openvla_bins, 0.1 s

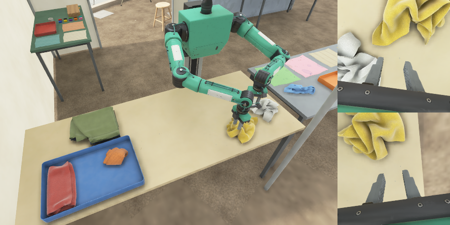R 406 75 1215, 1 70 71, 35 67 -66, 34. L 551 -63 1345, 2 70 72, -99 -11 13, 40. Base. Camera 1870, -2 -70 -72

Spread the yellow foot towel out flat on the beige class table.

128 128 128 128 128 128 78 128 128 128 128 128 128 92 128 133 128
